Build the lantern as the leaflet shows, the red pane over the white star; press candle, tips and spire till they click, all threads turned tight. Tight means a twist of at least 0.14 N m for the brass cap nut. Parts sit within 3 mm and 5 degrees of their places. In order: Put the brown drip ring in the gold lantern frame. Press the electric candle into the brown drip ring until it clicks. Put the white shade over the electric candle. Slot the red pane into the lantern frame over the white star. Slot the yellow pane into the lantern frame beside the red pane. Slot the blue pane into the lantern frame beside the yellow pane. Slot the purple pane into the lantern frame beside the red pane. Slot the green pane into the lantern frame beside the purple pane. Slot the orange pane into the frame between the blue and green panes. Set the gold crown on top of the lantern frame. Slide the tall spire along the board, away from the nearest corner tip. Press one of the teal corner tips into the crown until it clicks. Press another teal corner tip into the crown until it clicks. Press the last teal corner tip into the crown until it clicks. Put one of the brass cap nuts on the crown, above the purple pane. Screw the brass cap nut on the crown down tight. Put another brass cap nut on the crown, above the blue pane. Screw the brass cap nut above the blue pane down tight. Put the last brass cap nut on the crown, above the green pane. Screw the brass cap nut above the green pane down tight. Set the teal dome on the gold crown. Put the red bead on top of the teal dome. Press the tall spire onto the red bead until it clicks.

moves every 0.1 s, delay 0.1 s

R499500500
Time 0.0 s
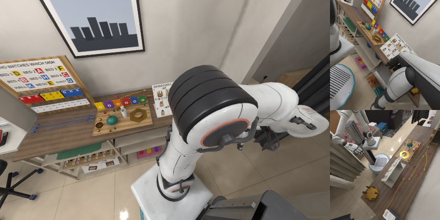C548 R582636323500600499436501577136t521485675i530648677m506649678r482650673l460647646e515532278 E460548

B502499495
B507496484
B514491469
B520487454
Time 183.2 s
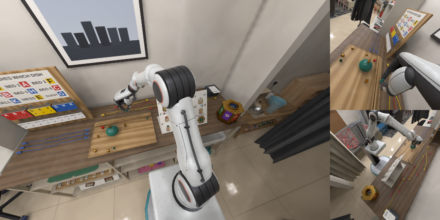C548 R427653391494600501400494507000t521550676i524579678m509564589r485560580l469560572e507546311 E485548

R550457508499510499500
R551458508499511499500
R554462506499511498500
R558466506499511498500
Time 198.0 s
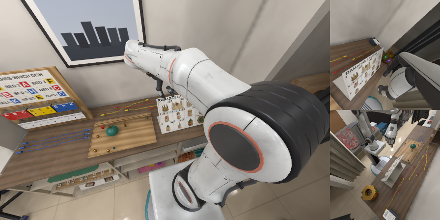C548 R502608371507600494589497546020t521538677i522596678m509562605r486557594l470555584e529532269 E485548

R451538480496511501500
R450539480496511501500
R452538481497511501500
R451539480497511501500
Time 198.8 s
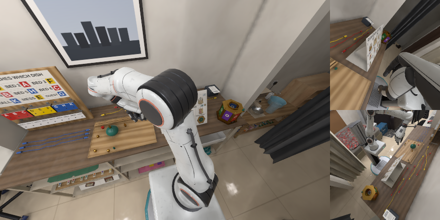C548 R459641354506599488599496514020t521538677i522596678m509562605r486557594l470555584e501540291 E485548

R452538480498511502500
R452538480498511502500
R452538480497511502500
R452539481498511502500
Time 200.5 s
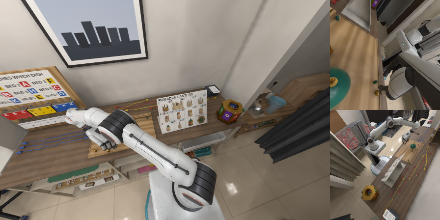C548 R405687334499598482596496473020t521538677i522596678m509562605r486557594l470555584e457586305 E485548

R502499500
hold
R502499500
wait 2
R501510501
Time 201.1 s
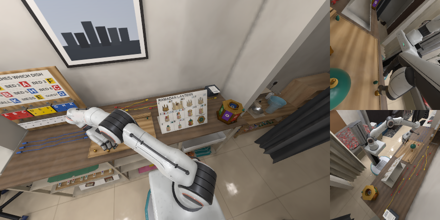C548 R405687334499598482596496473020t521538677i522596678m509562605r486557594l470555584e457586305 E485548

R501520502t500503500i499498500
R501523502500501500500t500505500i499496500
R501518501t500505500i500495500
R501510500t500504500i500495500
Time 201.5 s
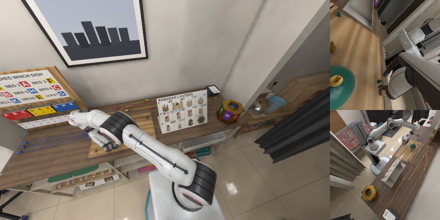C548 R405694335500598481596495473017t521540677i521595678m509562605r486557594l470555584e456591306 E485548

Rt500504500i500495500
Rt500503500i500495500
Rt501504500i501495500
Rt500504500i501495500
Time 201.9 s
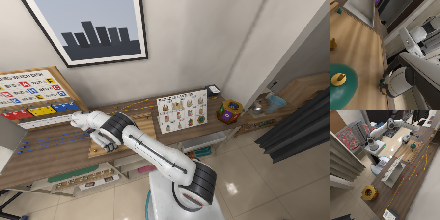C548 R405697335499598482596496472009t521545677i522588678m509562606r486557594l470555584e456592307 E485548

Rt500505500i501495500
Rt500505500i500495500
Rt500505500i500495500
Rt501502499i500497499
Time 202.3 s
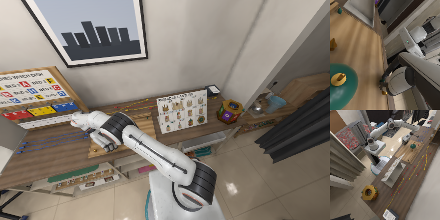C548 R405697335499598482596496472001t521549677i523583679m509562606r486557594l470555584e456592307 E485548

Rt501508497i501492497m500500497r500500498l500501498
Rt501513495i502487495m500499495r500500496l501500496
Rt501515495i502486495m500500495r500500496l501501496
Rm500500495r500500496l501501496
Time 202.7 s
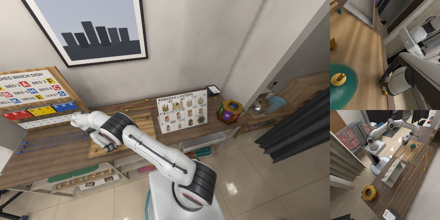C548 R405697335499598482596496472000t521551676i523580678m509562603r486557591l470556582e456592307 E485548

Rt502514496m500500496r500500496l501501496
Rm500500496r500501496
R502497499m500500496r500501496l500501497
R504487500m500500496r500501496l500501497
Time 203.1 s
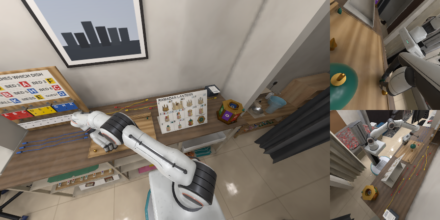C548 R405697335499598482596496472000t521551676i523580678m509562597r486557586l470557577e456592307 E485548

R510476503m500500496r500501496l500501497
R528474510500498500500m500500496l500501497
R546478517500497500500m500501496r499502498
R555481520500497500500
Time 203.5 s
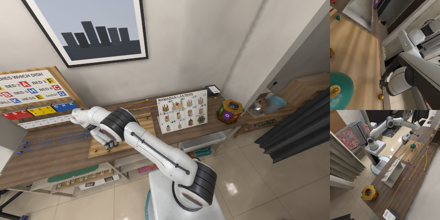C548 R411689337499598482596496474000t521551676i523580678m509563592r486558581l469558573e460583307 E485548

R558480522500497499500
R559480522500497498500m500500499r500502499l500501500
R559481522500497498500
R559481522500497498500
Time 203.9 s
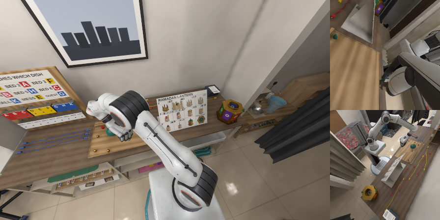C548 R434681346498598482597498478000t521551676i523580678m509564590r486560580l469559572e474565308 E485548

R559481523501496498500
R558481522501496498500
R559481522500497498500
R558481522500497498500
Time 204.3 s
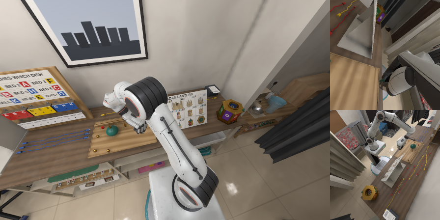C548 R459673356499598482598498483000t521551676i523580678m509564589r486561580l469560572e488553308 E485548

R559481522500497498500
R559481522501497498500
R558482522501497498500
R558482522500496498500
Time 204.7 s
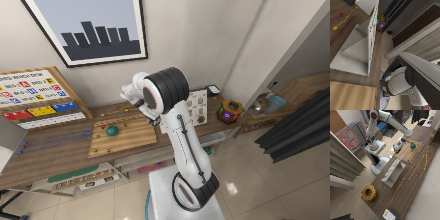C548 R484665365500598482599498487000t521551676i523580678m509564589r486561580l469560572e502546306 E485548

R558482523500496498500
R560483523501497498500
R560484523501497498500
R559485523501497498500
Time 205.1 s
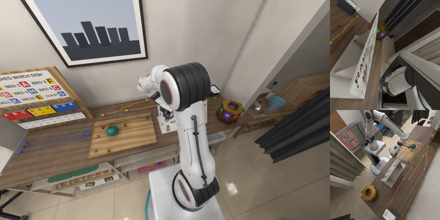C548 R509658375501598482600498492000t521551676i523580678m509564589r486561580l469560572e513542304 E485548

R559486523501497498500
R559487523501496498500
R560488523501496498500
R559490523501497499500
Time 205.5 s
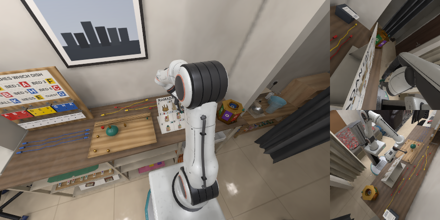C548 R535652385502598482600497497000t521551676i523580678m509564589r486561580l469560572e521540304 E485548

R559491523501497499500
R560491523501497498500
R560491523501497498500
R561492524501496498500
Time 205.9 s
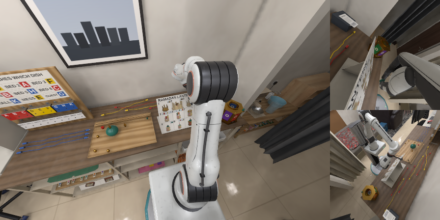C548 R560648395503598482600498501000t521551676i523580678m509564589r486561580l469560572e528541307 E485548

R560494524501496499500
R559495523502497499500
R561497523502497498500
R561500523501496498500
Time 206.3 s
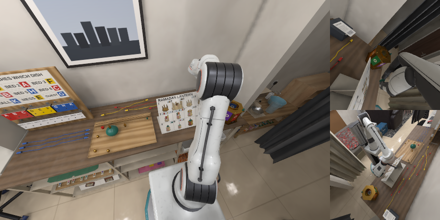C548 R586645405503598482600498506000t521551676i523580678m509564589r486561580l469560572e536545314 E485548

R561502524501496499500
R559504523502497499500
R560506523502497498500
R560509523502496498500
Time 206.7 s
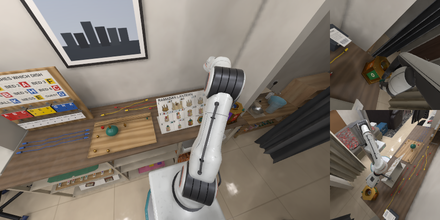C548 R613646415504598481599498510000t521551676i523580678m509564589r486561580l469560572e547554323 E485548

R559510523502496499500
R555511521502497499500
R550512519502497498500
R534516512
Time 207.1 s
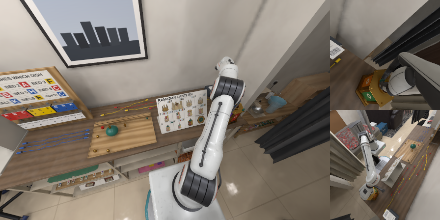C548 R638650425504598482599498515000t521551676i523580678m509564589r486561580l469560572e560570334 E485548

R516517506
R505511502
R501504501
R500499500
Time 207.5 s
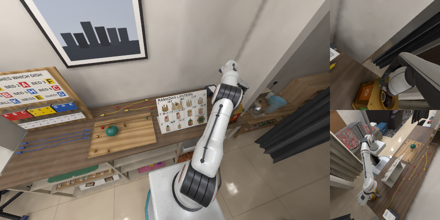C548 R647657428506598482599497517000t521551676i523580678m509564589r486561580l469560572e565580337 E485548

hold
hold
hold
R498498498
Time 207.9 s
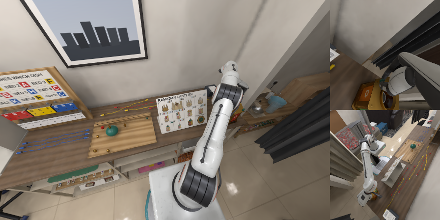C548 R648657428507598483599496517000t521551676i523580678m509564589r486561580l469560572e565579337 E485548

hold
hold
hold
R499503500500500499500
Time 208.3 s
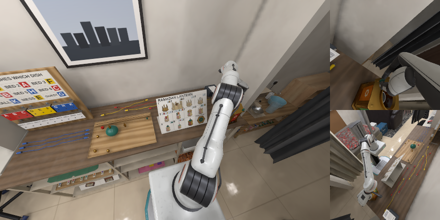C548 R647657428507598483598496517000t521551676i523580678m509564589r486561580l469560572e564579337 E485548

R500507502500500498500
R500508502500500498500
R500506500
R499505498
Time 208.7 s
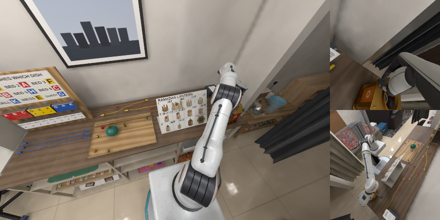C548 R648660429509598483598494517000t521551676i523580678m509564589r486561580l469560572e564580338 E485548

R499506498
hold
hold
hold
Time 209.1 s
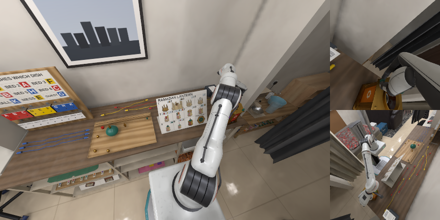C548 R648661429509598483598494517000t520551676i523580678m509564589r486561580l469560572e564581338 E485548

R499504498t503522493i504479492l501499500
R499506498t504528490i505473489
R499508498t504528489i505472488
R499508498t505528489
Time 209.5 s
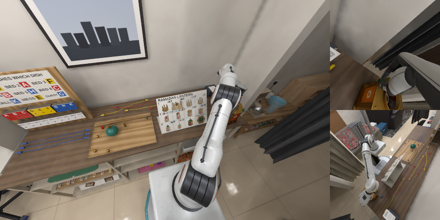C548 R648661430509598484598494517000t519553676i524580678m509564589r486561580l469559572e564581339 E485548

hold
R499508498
hold
R499509497
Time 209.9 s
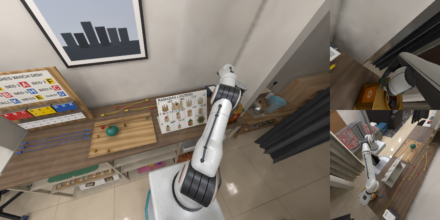C548 R648662430509598484598494517000t518553675i523581678m509564589r486561580l469559572e564581339 E485548

hold
R500507497
R500508497
R500509497
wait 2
R500505497t507522492i504476490
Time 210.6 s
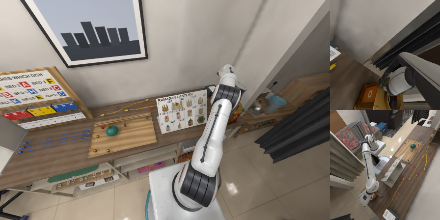C548 R648663430509598484598494517000t517553675i523581678m509564589r486561580l469559572e565581339 E485548

R500502497t504516495i502483494
R499501497t501505498i500494498
Rt499500500i499500500
Rt500499500i500501500
Rt500499500i500501500
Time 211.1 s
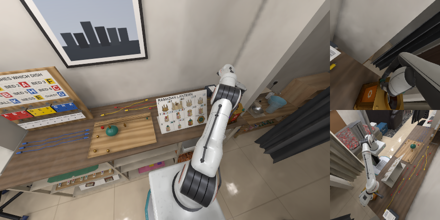C548 R648663429509598483598494517000t517551676i523583678m509564589r486561580l469559572e564581338 E485548

Rt500498500i500502500
R500501498t500496500i500502499
Ri500502499
Rt500496500
hold
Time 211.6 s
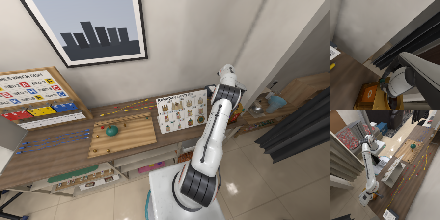C548 R648663429509598483598494517003t518550675i523585678m509564589r486561580l469559572e564581338 E485548

Rt500496501
R499497498
R499494497t504496502i499500500m500498516r500496514l501496512
R500494498t504501502i499498501r501496514
Rt503504501
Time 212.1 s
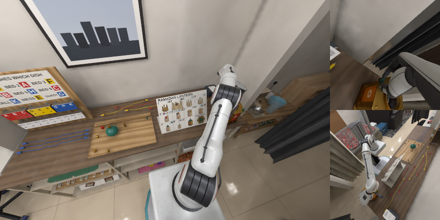C548 R648662429509598483598494517006t519546676i523586678m509562593r486559583l469557576e564580338 E485548

Rt501506500i500496500r500500503
Rt500506500i501494500
Rt500501500i501494500r499500500
Rt500502499i500498499
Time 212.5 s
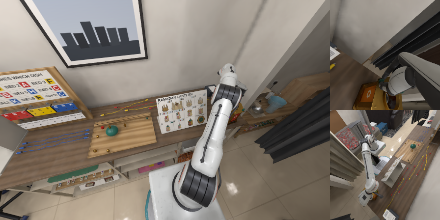C548 R648661429509598483598494517000t521550677i522582679m509562605r486557594l470555584e564580338 E485548

Rt501507497i501495497m500500499r500500498l500501499
Rt501512496i501491496m500499495r500500496l501501496
Rt501514496i502488496r500500496
R499498499m500500495r500500496l501501496
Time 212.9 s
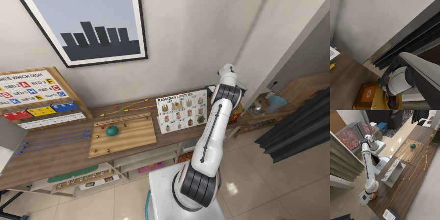C548 R648662429509598483598494517000t521551676i523581678m509562603r486557592l470556583e564580338 E485548

Rm500500495r500500496l501501496
R499500499r500501496
R499503499m500500496r500501496l500501497
R499506499m500500496r500501496l500501497
